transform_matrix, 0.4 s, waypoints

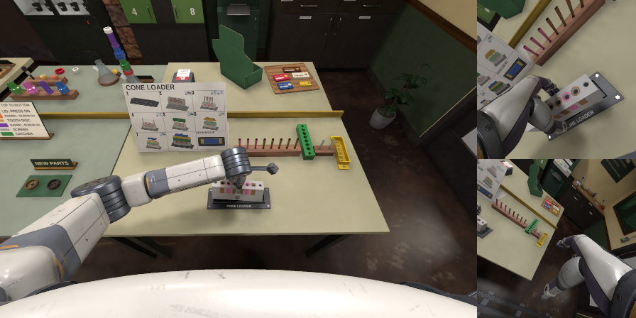R 281 -429 456, 0 0 -100, 100 0 0, 96, tips 15 -12 123, 23 106 124, 6 106 125, -10 40 66, -21 39 59. L 450 3 65, -28 7 -96, -96 2 28, 66, tips 15 -6 124, 24 -87 125, 6 -87 125, -10 -40 66, -22 -39 60. Base. Head 0 55. Camera 122 0 706, 57 0 -82, 0 -100 0
right matrix: 0.000 1.000 0.000 0.281 1.000 0.000 0.000 -0.429 0.000 0.000 -1.000 0.456; gripper: 0.096; thumb: 0.015 -0.012 0.123; index: 0.023 0.106 0.124; middle: 0.006 0.106 0.125; ring: -0.010 0.040 0.066; little: -0.021 0.039 0.059
left matrix: -0.036 -0.959 -0.279 0.450 -0.998 0.017 0.068 0.003 -0.060 0.281 -0.958 0.065; gripper: 0.066; thumb: 0.015 -0.006 0.124; index: 0.024 -0.087 0.125; middle: 0.006 -0.087 0.125; ring: -0.010 -0.040 0.066; little: -0.022 -0.039 0.060
base: 0.000 0.000 0.000
head: 0.002 0.961

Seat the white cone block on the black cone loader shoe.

right little: -0.020 0.038 0.060
left matrix: -0.035 -0.960 -0.279 0.450 -0.998 0.017 0.067 0.003 -0.060 0.281 -0.958 0.065; gripper: 0.049; thumb: 0.015 -0.015 0.124; index: 0.024 -0.078 0.125; middle: 0.006 -0.078 0.125; ring: -0.010 -0.040 0.067; little: -0.021 -0.039 0.059
head: 0.001 0.960
